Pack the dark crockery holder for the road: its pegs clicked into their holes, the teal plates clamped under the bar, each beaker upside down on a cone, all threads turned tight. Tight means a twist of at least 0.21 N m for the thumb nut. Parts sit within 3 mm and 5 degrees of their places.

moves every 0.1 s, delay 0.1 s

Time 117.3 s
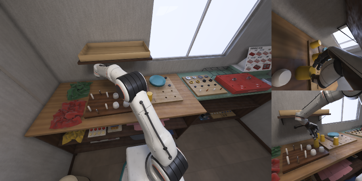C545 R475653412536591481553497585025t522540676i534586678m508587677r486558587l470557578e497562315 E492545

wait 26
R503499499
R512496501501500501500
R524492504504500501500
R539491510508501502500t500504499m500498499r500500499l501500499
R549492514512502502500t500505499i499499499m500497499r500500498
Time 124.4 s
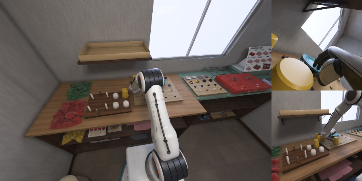C545 R548670447550576541559436549022t522545677i534589678m509588678r486557594l470556585e518568330 E492545

R502499498t500506500i500494500m500496501
hold
R502499499t500506500i500494500m500495500
Rt500505500i500493500m500494500
Rt500505500i500494500m500494500
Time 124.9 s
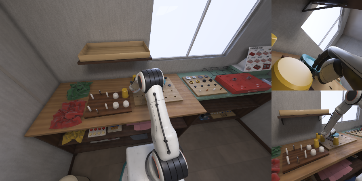C545 R549670446549576541559436549011t522551677i534582679m509584678r486557594l470556585e518567330 E492545

Rt500505500i500498500m500494500
Rt500503500i500500499m500500499
Rt501511496i498491497m499494497r500500498l500500499
Rt502522491i497485495m499489494r500500496l501500496
Rt503530487i496481493m499484492r500500496
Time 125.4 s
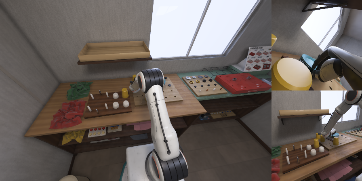C545 R549669446550576541559435549004t522555677i534580679m509580678r486557593l470556584e518567330 E492545

Rr500500496l501501496
Rm499486493r500500496l501501496
Rr500500496
Rr500501496l500501497
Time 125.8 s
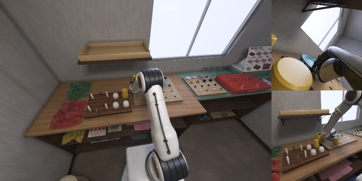C545 R549669446550576542559435548001t522556676i534578678m509578677r486557588l470556579e518568330 E492545

Rr500501496l500501497
hold
Rr499501496l500501497
hold
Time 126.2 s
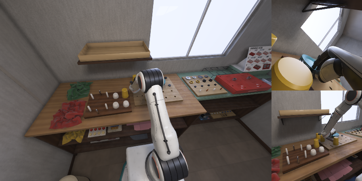C545 R549669446550576542558435548001t522556676i534578678m509578677r486558583l470558575e518568330 E492545

hold
R501494499500500500500r500502499l500501499
R501489499502500498500
R501486499504500496500
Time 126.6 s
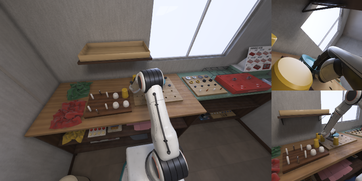C545 R549669446550576542558434548001t522556676i534577678m509578677r486559580l469559573e518567330 E492545

R500487499505501494500m499487494r499502499
R500485499508501491500
R500483499511500488500
R501482500512500486500
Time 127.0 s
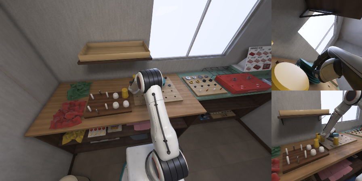C545 R549663447557567547552426542000t522558675i534578678m510578678r485561580l469559573e517568330 E492545

R502481501512500486500t503526489m498485492
R502480501511500488500
R501479500509500490500
R497480497
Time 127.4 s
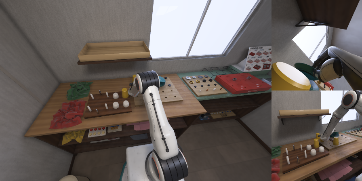C545 R550654447568547556536412530000t521560675i534578679m509579678r485561579l469560572e515573334 E492545

R491484493503499498500t503524490i496482493
R478484485502496499500
R465484477501494499500
R458485472500494500500
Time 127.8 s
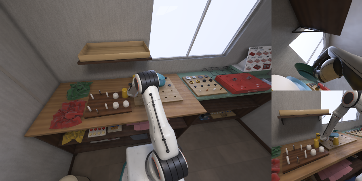C545 R545647444568541561531409527000t521560675i534578679m509579678r485561579l469560572e513570331 E492545

R456488471500494500500
R456489471500493500500
R456490469500493500500
R457491469501494500500
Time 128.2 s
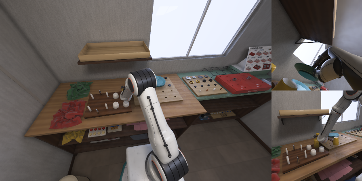C545 R525641433562541567528409530000t521560675i534578679m509579678r485561579l469560572e507562321 E492545

R456493469501493500500
R457494470500493500500
R458495469500494500500
R457496469500494500500
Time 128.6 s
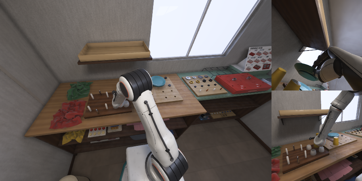C545 R505638420554540574524408532000t521560675i534578679m509579678r485561579l469560572e501558312 E492545

R456496469500493500500t504523490m499483491
R456497470500493500500
R456498470500493500500
R455500471500493500500
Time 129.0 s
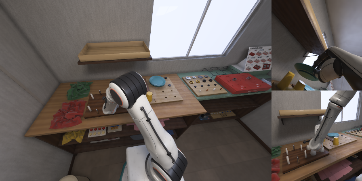C545 R485637408546540579521408534000t522560675i534578679m510579678r485561579l469560572e494556303 E492545

R454500471500493500500
R455501472500493500500
R454501472500492500500
R454502472500492500500
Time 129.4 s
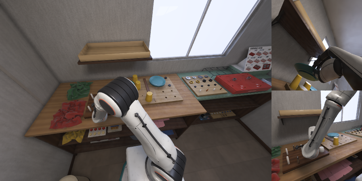C545 R464637396538540583517408536000t522559675i534578679m510579678r485561579l469560572e487557296 E492545

R454502473500493500500
R454503473500493500500
R454502473500493500500
R455503473500493500500
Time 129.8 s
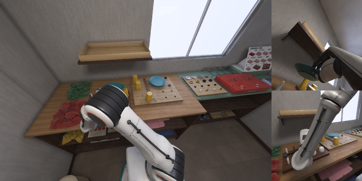C545 R443639384529540587513408538000t522559675i534578679m510579678r485561579l469560572e480559289 E492545

R453503472500493501500t504523491i496482492
R456503472500494501500
R456503472500494500500
R466504477500495500500
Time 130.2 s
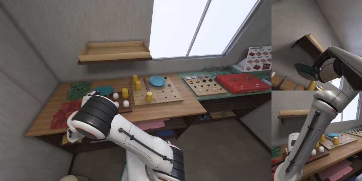C545 R423640373521540589510408539000t522559675i534577678m510579678r485561579l469560572e473564283 E492545

R478504484500496500500
R490502492
Rt504522491m497482490
R501499500
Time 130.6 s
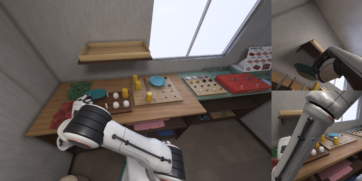C545 R411642366517540590507408539000t522559675i535577678m510579678r485561579l469560572e469568279 E492545

R501499500
hold
hold
hold
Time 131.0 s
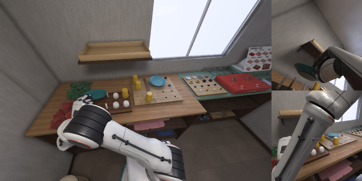C545 R411642366516540590507409540000t521559675i534577678m507579678r485561579l469560572e469568279 E492545

R502499501
hold
hold
hold
R501508498
